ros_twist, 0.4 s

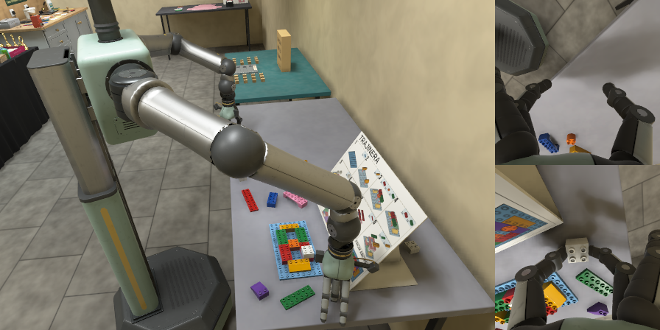R 426 -625 772, -3 -3 -100, -62 -78 4, 25, tips 0 -22 144, 23 98 133, 0 21 146, -23 99 132. L 475 259 820, 0 1 -100, 92 39 1, 76, tips 0 48 145, 23 -102 129, 0 -46 146, -23 -101 131. Base. Camera 38 -1030 1558, 30 77 -57, 91 -40 -6

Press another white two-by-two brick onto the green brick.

right_twist: {linear: {x: 0.002, y: 0.049, z: 0.067}, angular: {x: 0.00, y: 0.00, z: -0.35}}
right_gripper: {position: 0.010}
right_thumb: {thumb_x: 0.000, thumb_y: 0.000, thumb_z: 0.000}
right_index: {index_x: 0.000, index_y: -0.018, index_z: 0.013}
right_middle: {middle_x: 0.000, middle_y: -0.002, middle_z: -0.001}
right_ring: {ring_x: 0.000, ring_y: -0.020, ring_z: 0.014}
left_twist: {linear: {x: 0.000, y: -0.001, z: 0.000}, angular: {x: 0.00, y: 0.00, z: 0.00}}
left_gripper: {position: 0.076}
left_thumb: {thumb_x: 0.000, thumb_y: 0.000, thumb_z: 0.000}
left_index: {index_x: 0.000, index_y: 0.000, index_z: 0.000}
left_middle: {middle_x: 0.000, middle_y: 0.000, middle_z: 0.000}
left_ring: {ring_x: 0.000, ring_y: 0.000, ring_z: 0.000}
cmd_vel: {linear: {x: 0.000, y: 0.000}, angular: {z: 0.000}}
